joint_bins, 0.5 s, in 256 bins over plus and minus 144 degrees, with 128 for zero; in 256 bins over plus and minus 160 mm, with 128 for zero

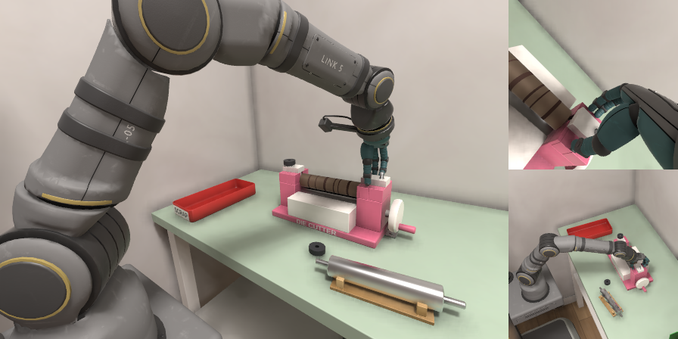R joints 43 26 22 85 6 36 -26, 564 -192 132, 0 0 -100, 100 -8 0, 47, tips 13 9 105, 18 69 106, 3 69 105. Torso joints 499. Base. Camera 21 -308 313, 74 62 -28, 62 -78 -8

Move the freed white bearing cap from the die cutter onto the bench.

128 128 128 128 128 128 128 43 128 138 128 128 118 128 128 119 128 128 128 128 128
